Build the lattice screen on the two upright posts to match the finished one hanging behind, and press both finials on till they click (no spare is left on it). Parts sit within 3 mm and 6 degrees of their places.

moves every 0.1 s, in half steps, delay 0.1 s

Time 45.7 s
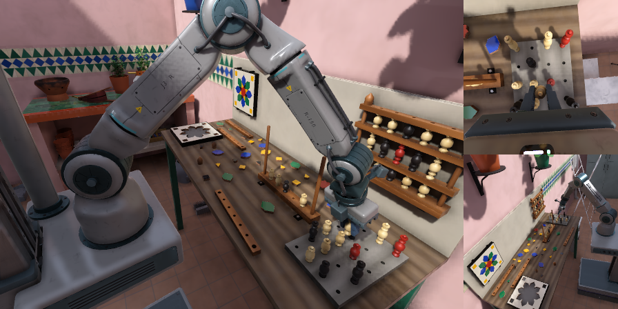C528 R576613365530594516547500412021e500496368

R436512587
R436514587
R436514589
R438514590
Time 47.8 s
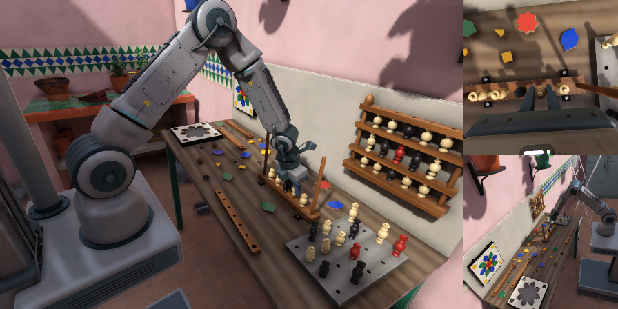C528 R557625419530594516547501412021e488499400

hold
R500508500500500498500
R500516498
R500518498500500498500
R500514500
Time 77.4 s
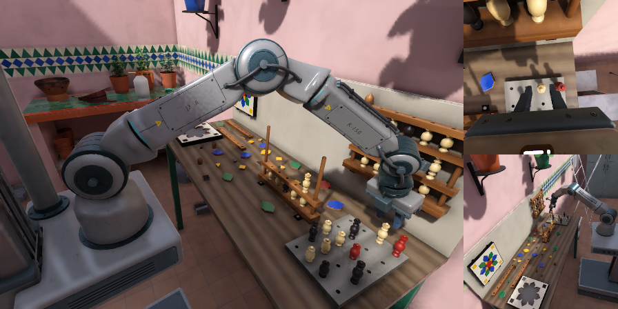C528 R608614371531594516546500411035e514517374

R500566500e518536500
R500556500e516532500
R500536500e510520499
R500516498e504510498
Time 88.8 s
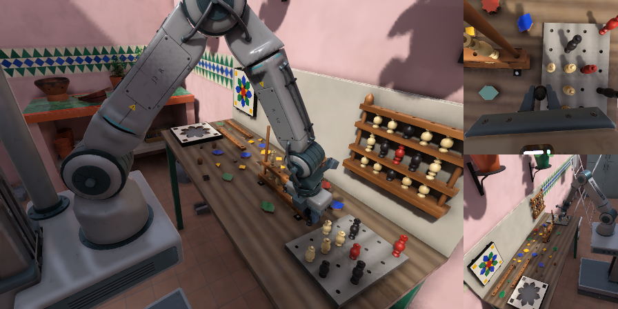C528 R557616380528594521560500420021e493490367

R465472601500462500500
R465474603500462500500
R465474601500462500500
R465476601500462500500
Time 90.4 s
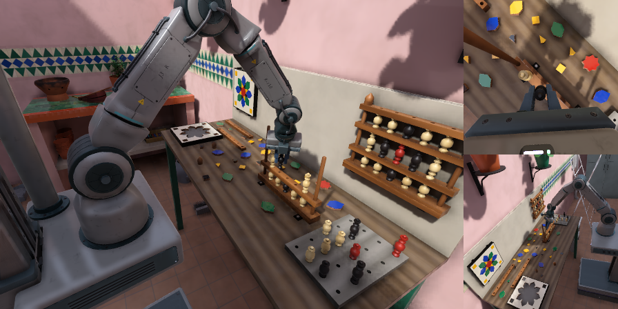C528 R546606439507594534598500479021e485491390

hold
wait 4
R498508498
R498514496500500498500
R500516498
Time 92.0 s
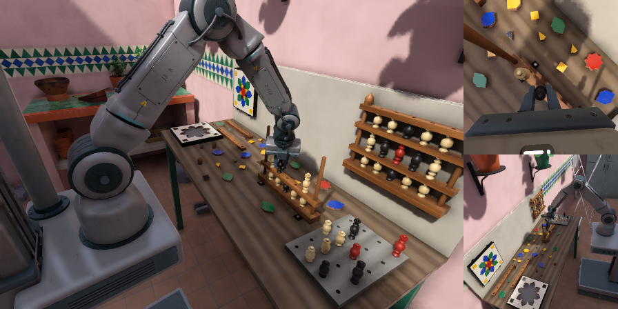C528 R546611438508594534598499479021e487493390

R500500500500500500508
hold
R497494490
R494486477
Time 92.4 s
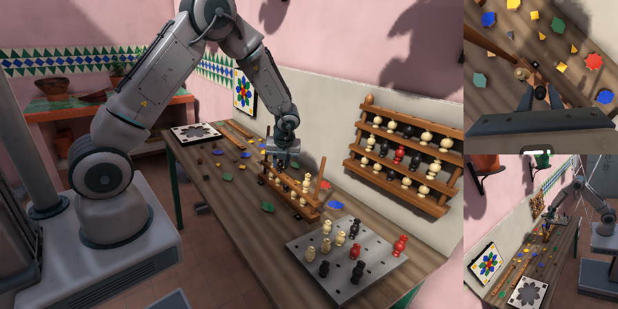C528 R546611438508594534598499479029e487493390

R491474455
R487466434
R493468415500506500500
R505476404500514500500
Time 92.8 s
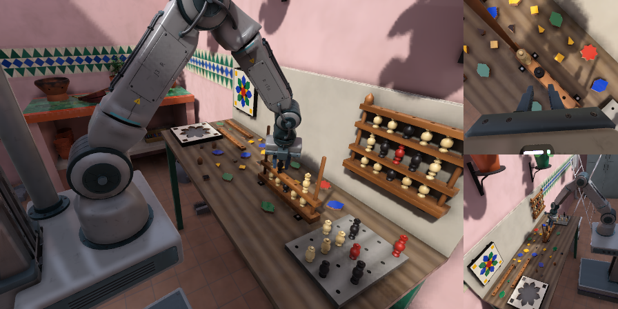C528 R544605427508594534598499479029e484488384

R519490399500520500500
R531502401500526502503
R545510402500528502500
R554512407500530500500
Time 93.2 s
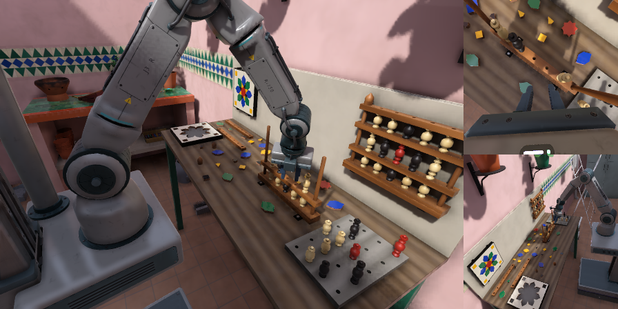C528 R548604405513594532593500463032e483484374

R564510414500530500500e528518487
R573508424500530500500e533524496
R583508437498530500500e541530496
R591510444498530500500e546538499
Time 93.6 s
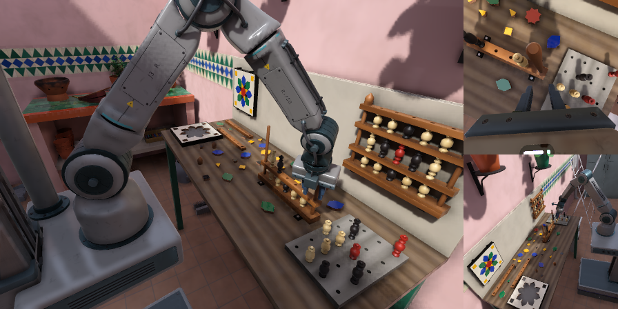C528 R563606387520594529582500443032e489488370

R596508450500528500500e548544505
R598508452500528500503
R598508454500528500500
R598508454500528500500
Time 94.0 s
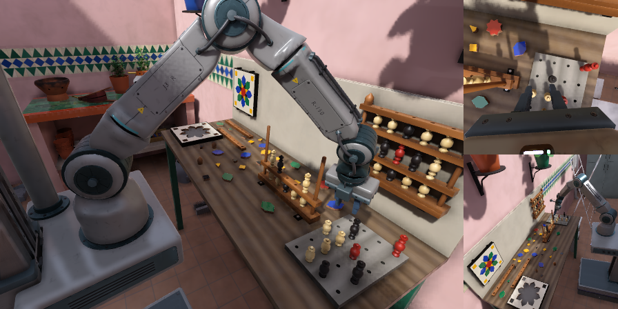C528 R584608376525594524568500427035e499497370

R598508454498530498500
R596510454498528498500
R585512457500524498500
R573516458500518500500
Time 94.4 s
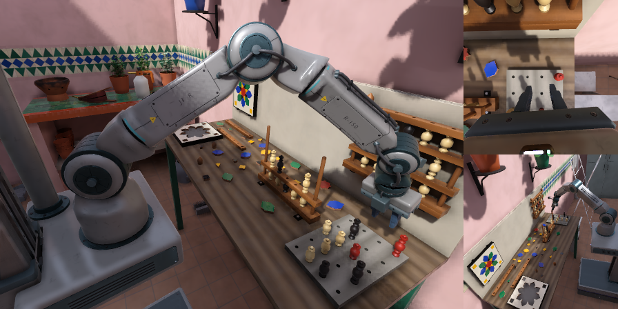C528 R604610367529594518552500415035e510511371

R550516469500510500500
R528512481
R511506491
hold
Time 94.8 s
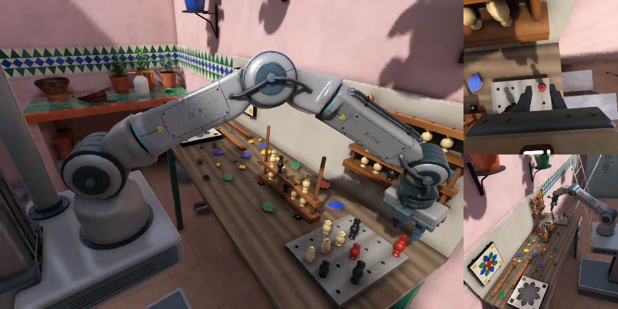C528 R614613361530594516546500411035e517522367

R502500500
hold
hold
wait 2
R500512502
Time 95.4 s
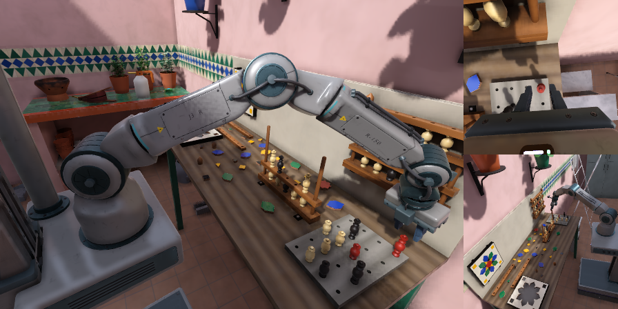C528 R614613360530594516546500411035e518523367

R500528502
R500550500500500498500
R500564498
R500556500
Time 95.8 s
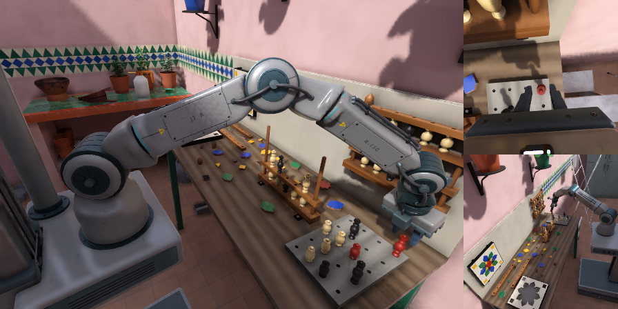C528 R614619361531594516546500411035e519525367

R500538502
R500516500
hold
hold
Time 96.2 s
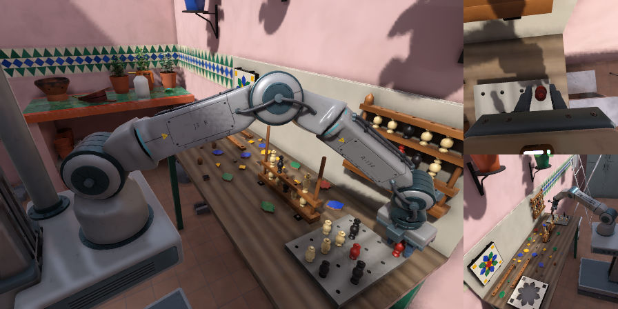C528 R614628361531594516546500411035e521530366

R500500500500500500465
hold
hold
hold
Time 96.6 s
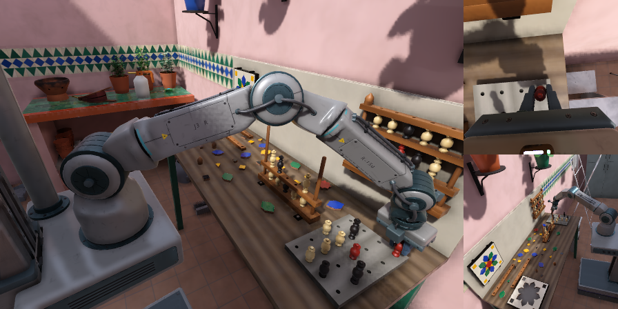C528 R614628361531594516546500411021e521530366

R500496500
R500486500
R498470500e493484509
R490446503
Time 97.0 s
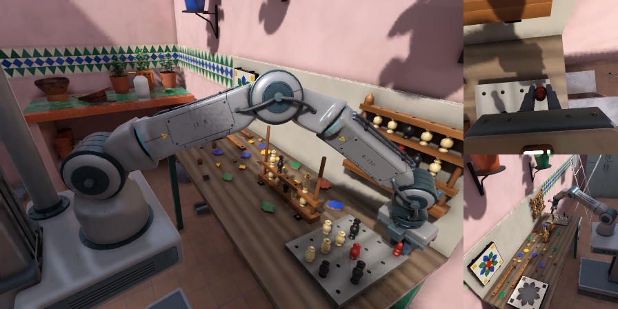C528 R614626361531594516546500411021e521529366

R475428507
R444436514
R413458521
R396476527
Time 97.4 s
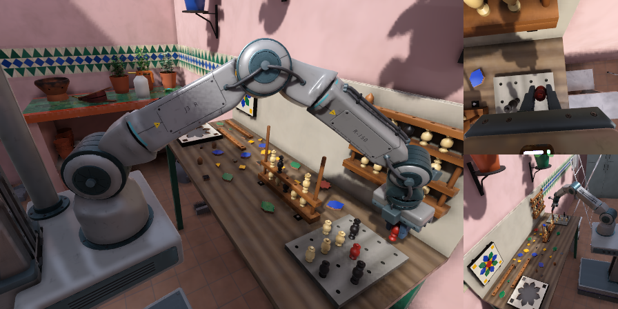C528 R606613363532594516546500411021e514517369

R392486526
R392492528
R394492533
R399490543e440446517
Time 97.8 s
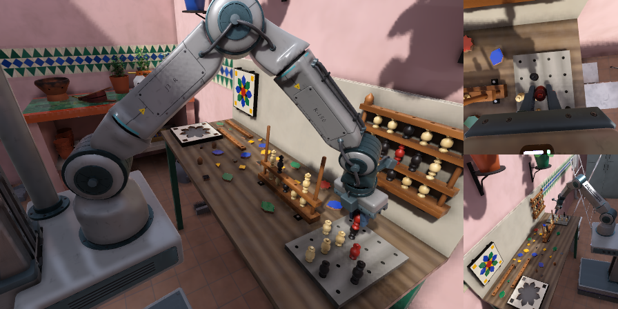C528 R583610369532594516546500411021e501499371

R405488556500498502500
R420488572
R432488583
R442488592
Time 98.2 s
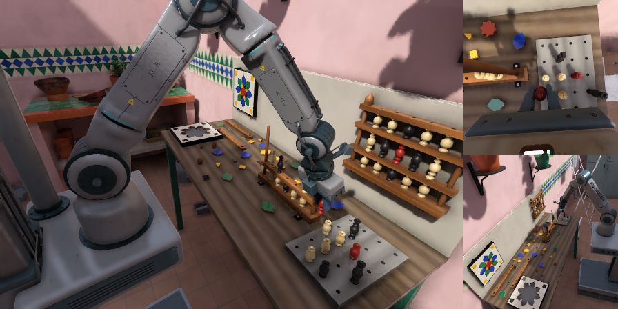C528 R564607382531594516547500412021e488488375

R447488597
R453488597
R457488600
R461488600
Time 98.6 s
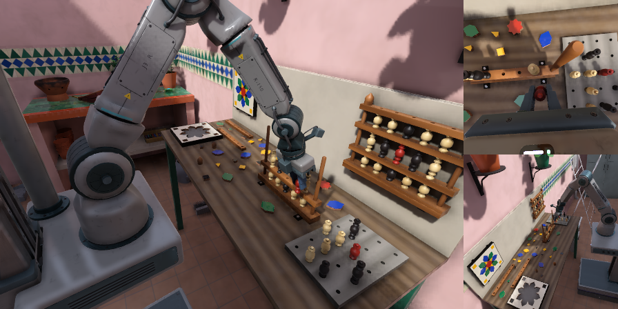C528 R552605403531594516547500412021e478484385

R467490599
R488498587
R512506570e494526558
R525510547e505526543
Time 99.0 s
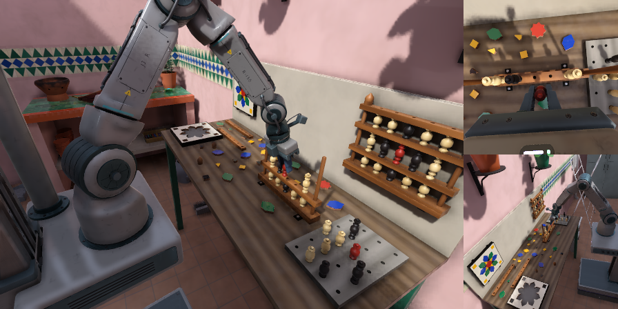C528 R547604423530594516547500412021e470486397

R523510527e513520524
R515508510500500500500e511512507
R506508501
R500506500
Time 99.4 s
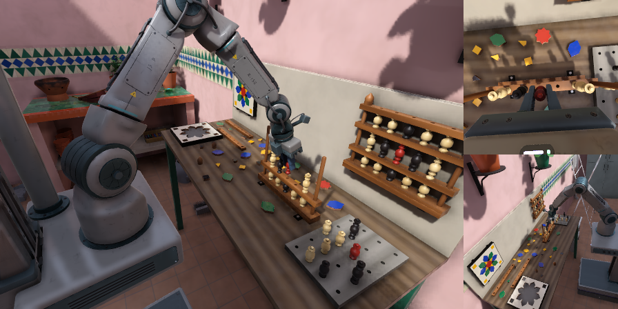C528 R552606428530594516547500412021e472490404

R498504500
hold
hold
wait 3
R500508500500500498500
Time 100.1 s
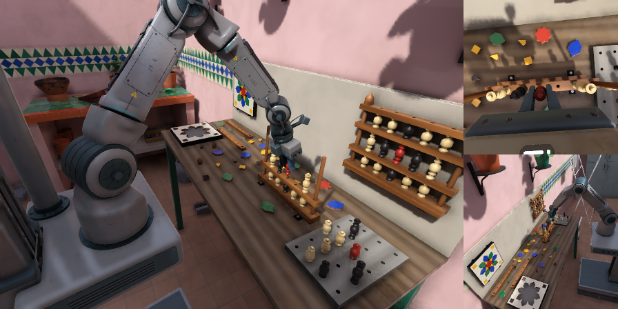C528 R551607428530594516547500412021e472491404

R500514500502500496500
R500516500
R500514500
R500514500
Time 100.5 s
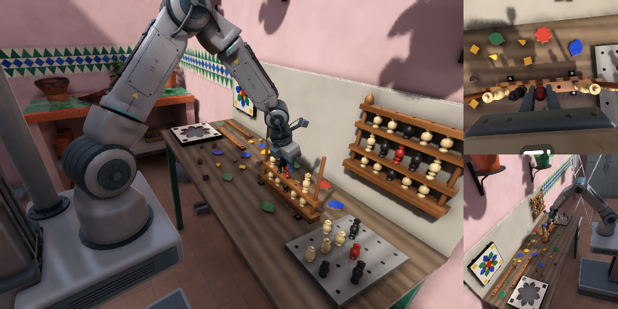C528 R551609428532593517547500412021e474491403

R500512500
R500508500
hold
hold
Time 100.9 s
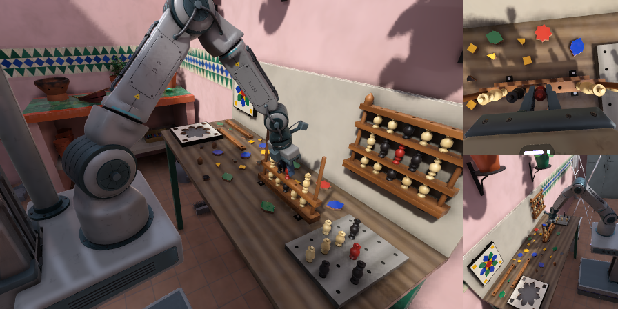C528 R552611428532593517547500412021e476492403

hold
R500500500500500500510
R500500500500500500508
hold
hold
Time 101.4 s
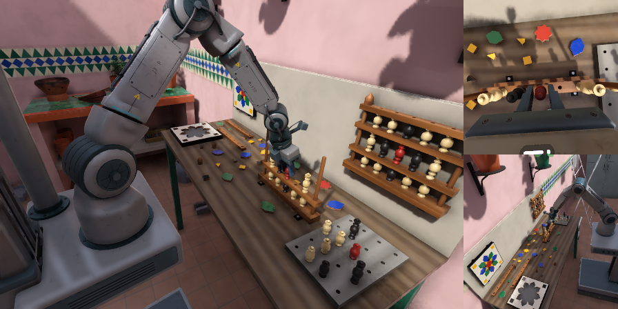C528 R552611428532593517547500412029e476492403

R498500498
R491496495
R479488488
R463480468
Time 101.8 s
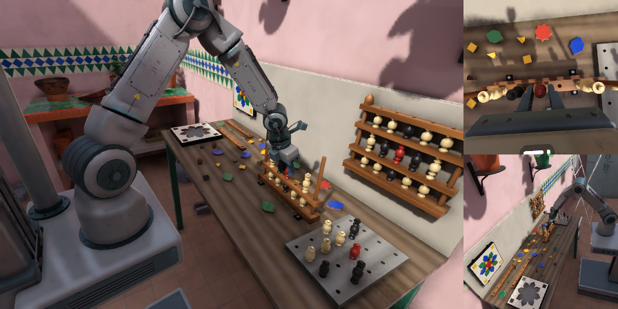C528 R550611427532593517547500412029e475492402

R456472445
R483478422500500502500
R522488408500500502503
R549498401
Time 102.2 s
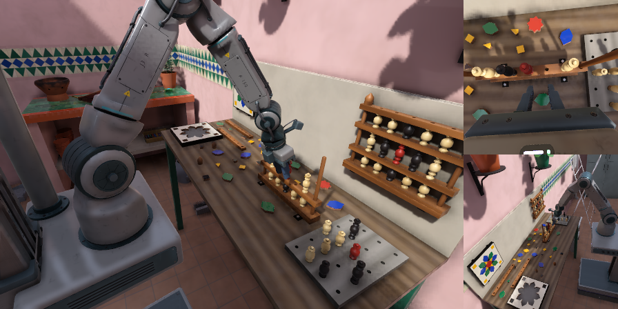C528 R545606414532593517547500412030e472484393

R555498401
R555496403e539506458
R559496406e538512464
R566498411e542518464
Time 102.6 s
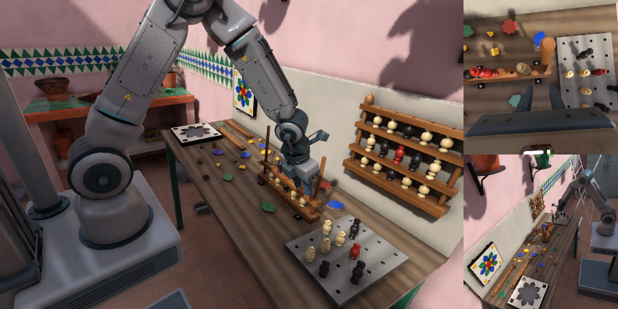C528 R557606393531593517547500412032e480484381

R573498420500502502503e547526471
R588500447
R601502475498500500500
R600516489
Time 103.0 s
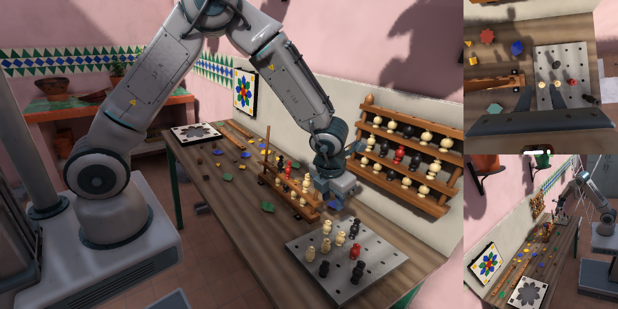C528 R574605378530594517547501411035e490490376

R586532487
R556536486
R529528489
R511514495
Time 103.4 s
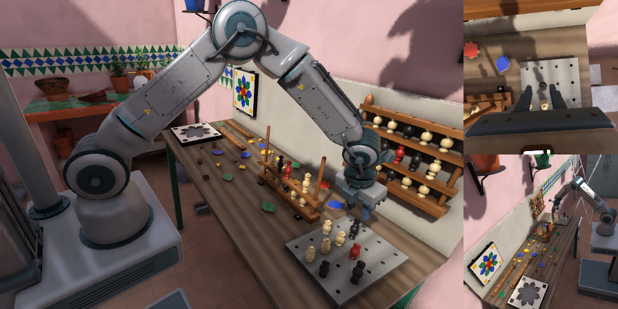C528 R590611376530594516547500412035e503502376

hold
hold
hold
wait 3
R498512500
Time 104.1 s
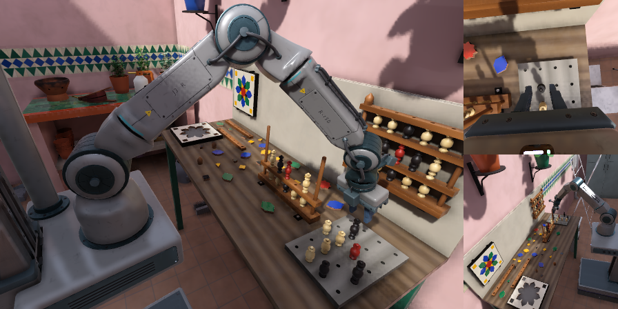C528 R591613375531594516547500412035e504504375

R498528500
R500552500
R500564498
R498558500
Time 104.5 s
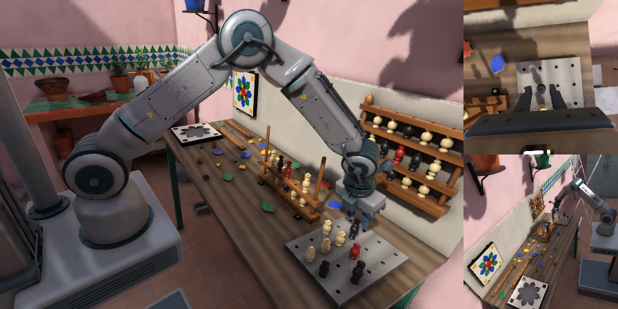C528 R591618375531594516547500412035e507506375

R498538500
R498518502
hold
hold
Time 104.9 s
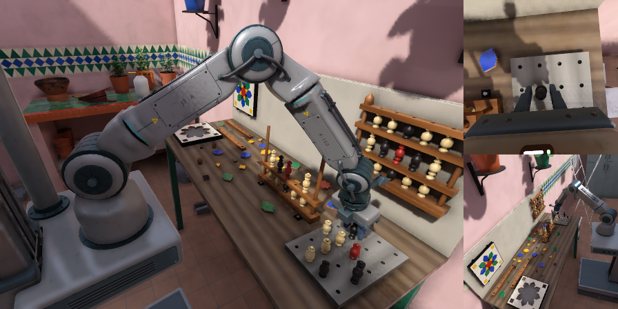C528 R590628375531594516547500412035e510511373

R500498498500502500465
hold
hold
hold
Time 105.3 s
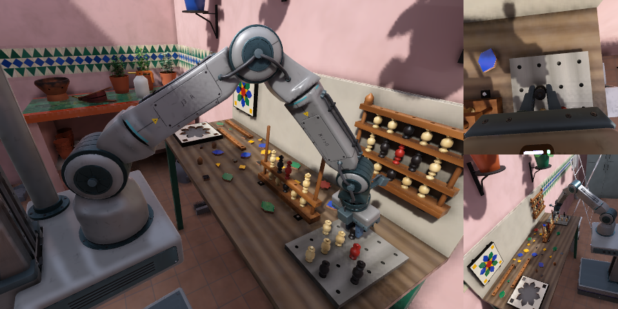C528 R590628375531594516546500411021e510511373

R500498500
R500488500
R500474500
R500448500
R496428504
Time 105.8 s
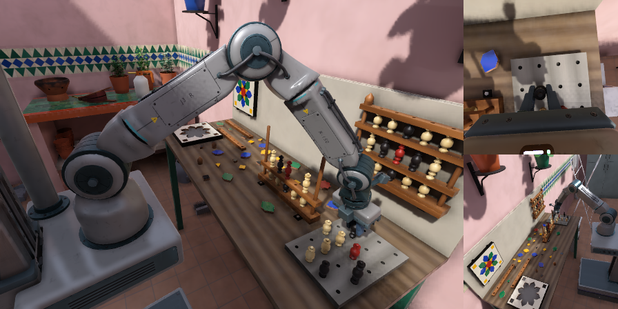C528 R591625375531594516546500411021e509510373

R475420509500498500500
R450428515e444440516
R425450524
R408476530
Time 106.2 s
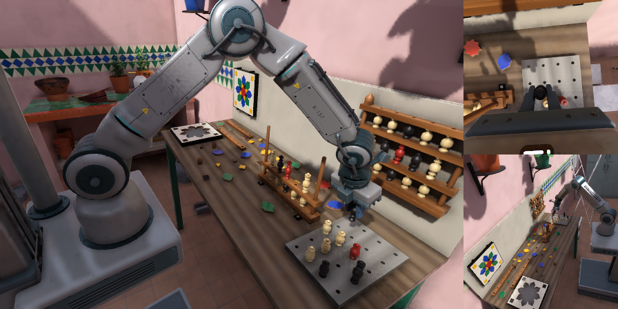C528 R585609377531594516546500411021e500499376

R402490531
R404492534
R409492544
R417492557
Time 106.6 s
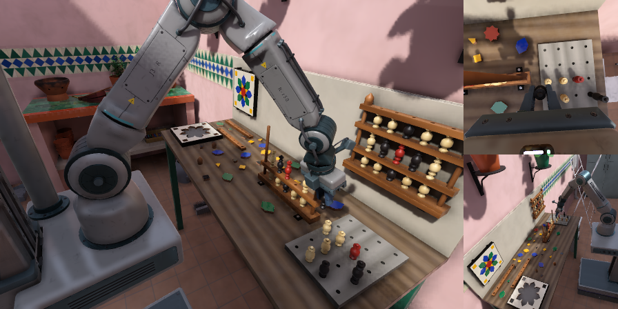C528 R565605384531594516546500411021e486487377

R434492573
R452492585
R480494592
R502496593
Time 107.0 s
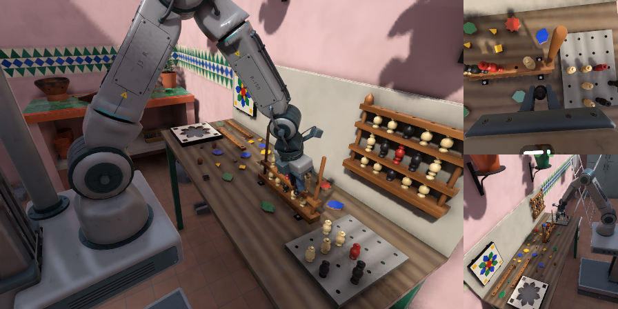C528 R550604399531594516546500411021e475482383

R522502577
R532508556500498500500
R532512534
R526510521
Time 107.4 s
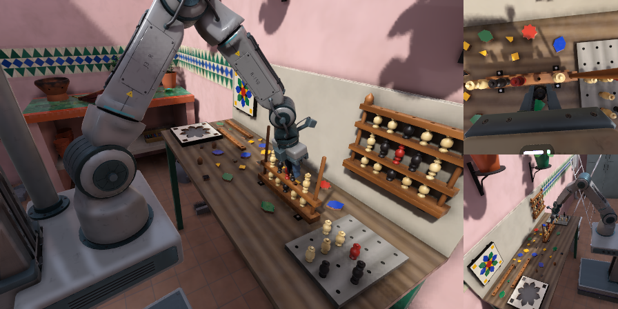C528 R553604416530594516547500412021e475487394

R513508509
R504508502
R500506498
R500504498
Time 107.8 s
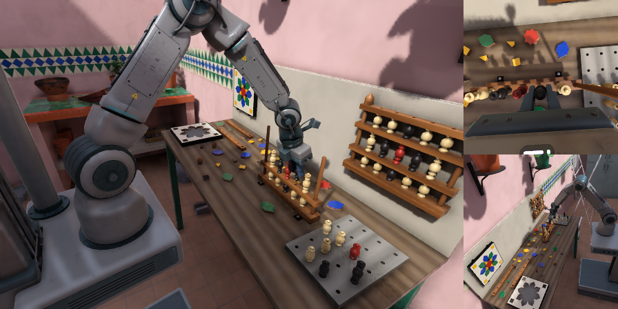C528 R557606418530594516547500412021e478489396

R500502500
hold
hold
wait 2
R500506498
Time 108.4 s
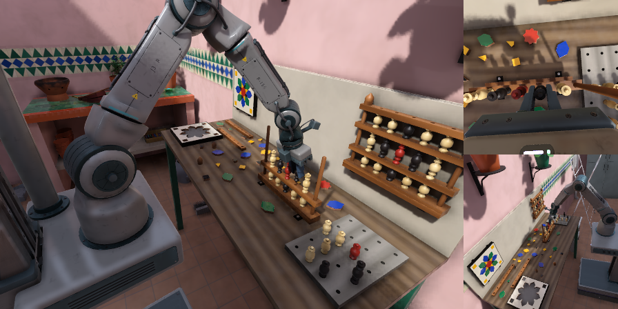C528 R557607418530594516547500412021e478490396

R498514498500500498500e504506504
R498516500
R500514500
R500512500
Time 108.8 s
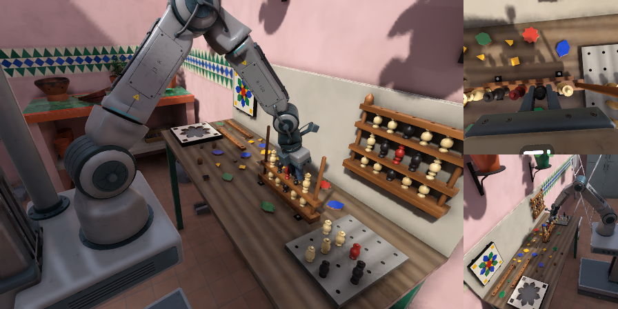C528 R556609418531594516547500412021e479491397

R500512500
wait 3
R500500500500500500510
R500500500500500500508
hold
hold
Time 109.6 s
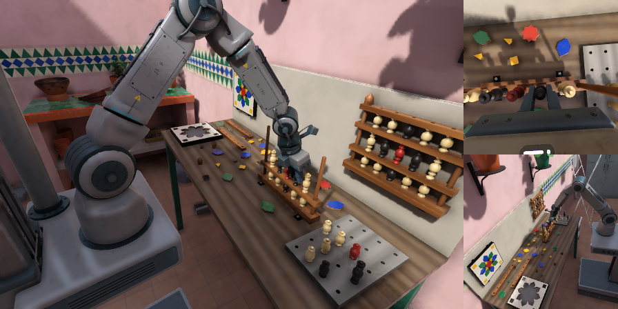C528 R556611418531594516547500412021e480491397

hold
hold
hold
R496490498
R489478493
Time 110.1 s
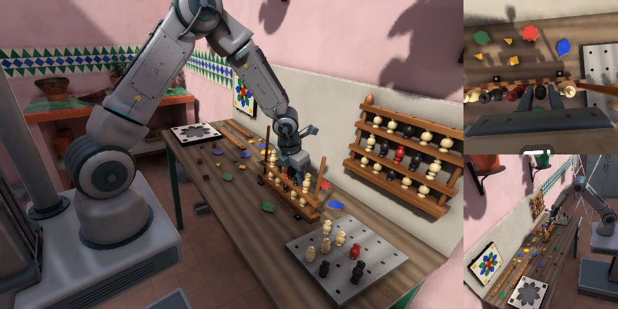C528 R556611418531594516547500412029e480492397

R477458487
R470440483500500502500
R466420482497500508500
R468410482492500513500
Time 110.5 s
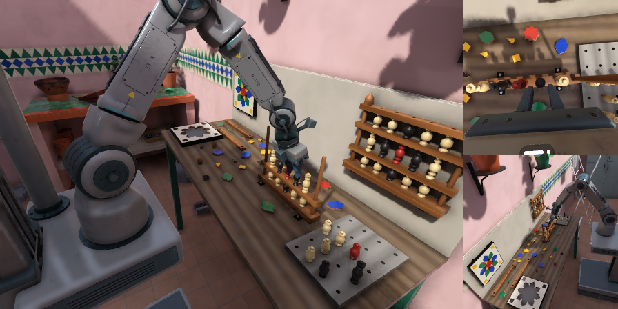C528 R552603416531594517547500412029e473486394

R470406485490500517500
R472406485488500521500
R473404485487500523500
R473404485487500525500
